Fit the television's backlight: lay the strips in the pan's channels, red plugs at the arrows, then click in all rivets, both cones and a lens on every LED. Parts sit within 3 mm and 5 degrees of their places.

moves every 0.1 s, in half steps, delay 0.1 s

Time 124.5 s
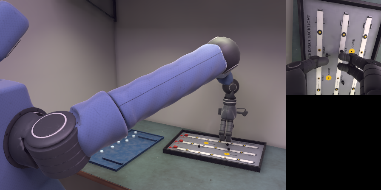C515 R599649577496600492455491411024t500476659i515522660m485522660e561532484

R499490498501510498500t500509496i500494497m500494497
R498488499500518500500t500503499i500498499m500498499
R498488501501524498500t500508497i500493498m500494498
R498490501501530498500t500498502i500499502m500500502
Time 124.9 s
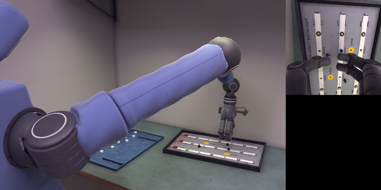C515 R600648577496600493448492415014t500482656i515519658m485519658e561532484

R498490499501534498500t500502500i500497500m500497500
R498490499499536498500t500496503i500502502m500502502
R498492499499536498500m500501501
R499492502499534498500
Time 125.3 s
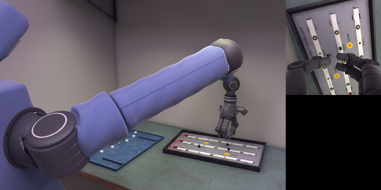C515 R600646578496600494426493433013t500482658i515517659m485517659e562534482

R500494500499534498500t500499500
R499492504501536498500
R501492504501536496500
R499492504499534498500e494510515
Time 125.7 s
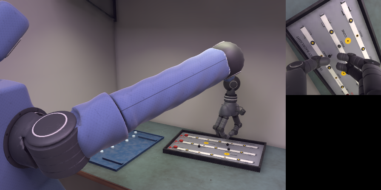C515 R601646579496600495411494456016t500480659i515519660m485518660e563536482

R499494502499534498500
R499496504499534498500
R499498502499534498500
R499496504499536498500
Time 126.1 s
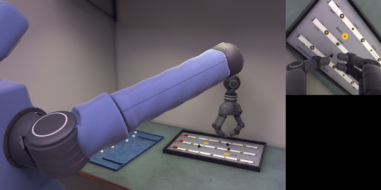C515 R601645580496600495403495477016t500480658i515519660m485518660e563537483

R501494504499536498500e490508522
R501496504498534499500e485500525
R499496504499534498500
R499496502499536498500
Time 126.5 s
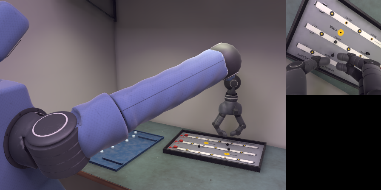C515 R602645581496600495400496508016t500480658i515519660m485518660e562537485

R501498502498536499500
R501498504498536499500
R499500504497534497500e487510523
R499500502497534497500e485502525
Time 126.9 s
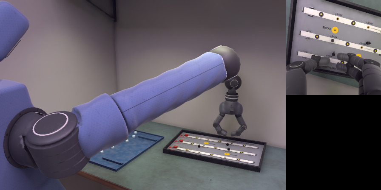C515 R602646582495600494406497535016t500480658i515519660m485518660e562539487

R499498504498534499500
R499500502498536499500
R500502500498536499500
R499502502498534499500e491512518
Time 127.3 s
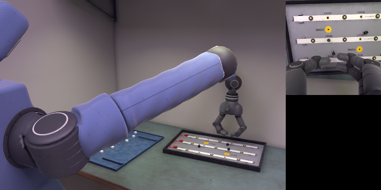C515 R603646583494600494419499559016t500480658i515519660m485518660e560540489

R499502502498534499500e486502521
R498506501498530499500
R498512499498524499500
R498520499500514500500
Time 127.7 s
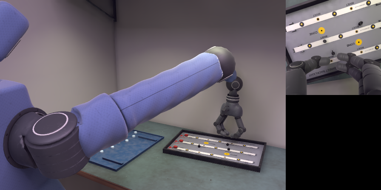C515 R603648583493600494436500576016t500480658i515519660m485518660e560540491

R496520499
R497512497
hold
hold
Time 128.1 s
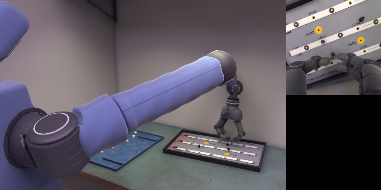C515 R603652583492600494439500579016t500480658i515519660m485518660e560543491

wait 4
R496502499
R497510497500502500500
R497518497
R497518497
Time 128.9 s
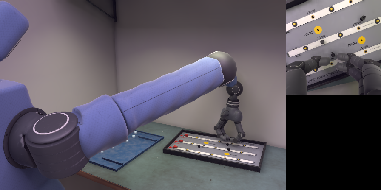C515 R603654583492600494439500579016t500480658i515519660m485518660e561544491

R496514499
R496510499
hold
hold
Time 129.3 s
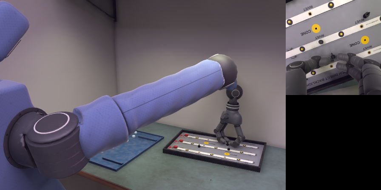C515 R603658583492600494439500579016t500480658i515519660m485518660e561547491

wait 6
Rt500505500i500495500m500495500
hold
Rt500505500i500495500m500495500
Rt500504500i500495500m500495500
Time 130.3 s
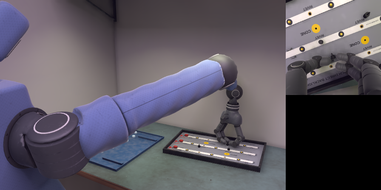C515 R603658583492600494439500579010t500483658i515516660m485515660e561547490

Rt500503500i500495500m500495500
Rt500503500i500495500m500495500
Rt500498499i500500499m500495500
Rt500501498i500498498m500500499
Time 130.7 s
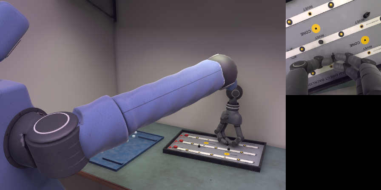C515 R603658583492600494439500579003t500486659i515513661m485510660e561547491

Rt500503498i500497498m500500499
hold
Ri500496499
Ri500496498
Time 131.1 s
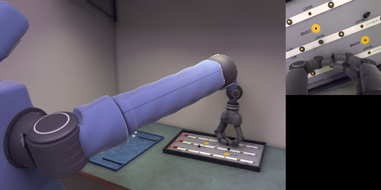C515 R603658583492600494439500579002t500486658i515513661m485509659e561547491

R497494497i500495498m500499500
R497486497
R498478499
R496472499
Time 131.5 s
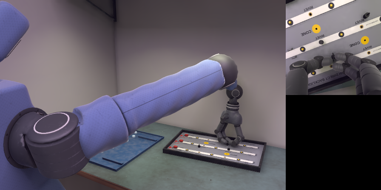C515 R603657583492600494439500579002t500486659i515513661m485508659e561546490

R496474499
R499480498
R499486498
hold
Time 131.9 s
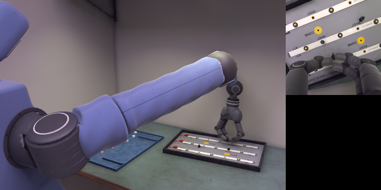C515 R603653583492600494439500579001t500486659i515513661m485508659e561544490

R496496499
hold
hold
hold
R496484499t500504498i500494496m500499499
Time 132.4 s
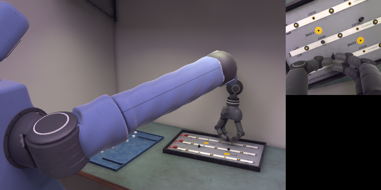C515 R603652583492600494439500579001t500486659i515513661m485508659e561544490

R492470500t500505498
R471460508501500498500i500493496e490482508
R446458516501500496500e491474502
R422466526505498495500m500499500e498476491
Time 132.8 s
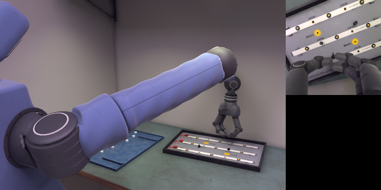C515 R599646585493600495439500579001t500486659i515513661m485507658e560540489

R406478534508498492500t500505497
R396488538513498489500
R394494537516496486500
R395496535519496484500e510496480
